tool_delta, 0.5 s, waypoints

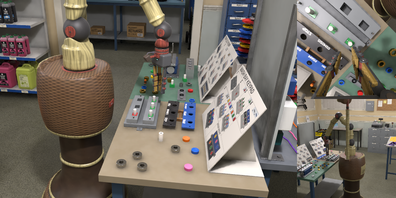R 68 573 1314, -1 100 -1, -57 0 82, 30. Base. Camera 1498, 1 43 90, 100 -2 0

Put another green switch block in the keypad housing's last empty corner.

R339631516499499500500 B500500500
